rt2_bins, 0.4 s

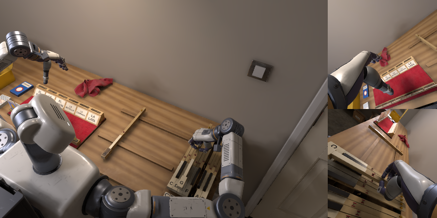R 533 -325 99, -1 1 -100, 2 100 1, 1, tips 18 34 106, 18 58 108, 7 43 69, -10 41 62, -22 40 55. L 420 343 330, 0 0 -100, -100 0 0, 96, tips 15 12 123, 21 -106 124, 4 -106 125, -13 -107 122, -28 -104 102. Base. Camera -186 -459 1031, 65 29 -70, 46 -89 6

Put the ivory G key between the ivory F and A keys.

0 128 94 120 128 128 128 255 128 128 128 128 128 128 128 128 128 128 128 128 128 128 128 128 128 128 128 128 128 0 128 128 128 128 128 128 128 128 128 128 128 128 128 128 128 128 128 128
